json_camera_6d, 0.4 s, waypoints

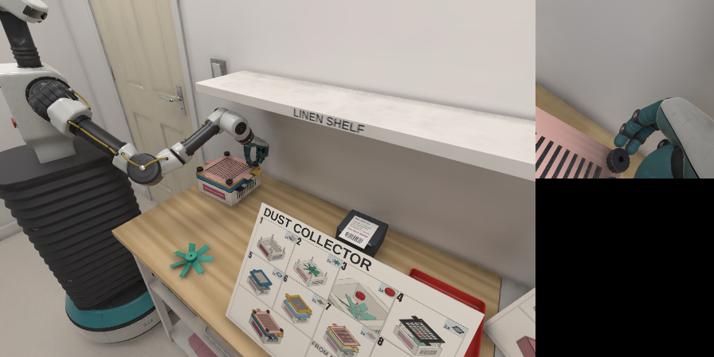R -51 -65 1060, 1 84 55, 64 -43 64, 31, tips 15 24 124, 23 70 125, 6 70 125, -10 40 66, -21 39 59. Base. Camera 647, -1 -83 -55
{"arm": {"position": [-0.051, -0.065, 1.060], "rotation": [-0.772, -0.340, 0.537, 0.636, -0.432, 0.640], "gripper": 0.031, "thumb": [0.015, 0.024, 0.124], "index": [0.023, 0.070, 0.125], "middle": [0.006, 0.070, 0.125], "ring": [-0.010, 0.040, 0.066], "little": [-0.021, 0.039, 0.059]}, "base": [0.000, 0.000, 0.000]}

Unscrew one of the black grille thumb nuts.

{"arm": {"position": [-0.052, -0.066, 1.063], "rotation": [-0.032, -0.553, 0.833, 0.999, -0.026, 0.021], "gripper": 0.027, "thumb": [0.015, 0.027, 0.125], "index": [0.023, 0.065, 0.125], "middle": [0.006, 0.066, 0.126], "ring": [-0.010, 0.040, 0.066], "little": [-0.022, 0.039, 0.058]}, "base": [0.000, 0.000, 0.000]}
